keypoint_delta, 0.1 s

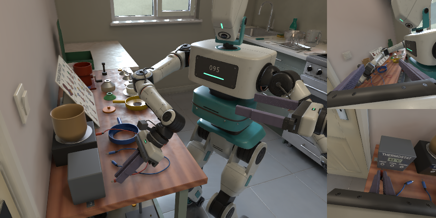R -137 564 561, -67 70 -24, -34 0 94, 10. L 250 296 581, -77 7 64, 64 9 76, 128. Base. Camera 616, 1 48 88, 100 -1 0

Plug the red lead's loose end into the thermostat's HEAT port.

R497500499496500508503500490 L500500500 B500500500
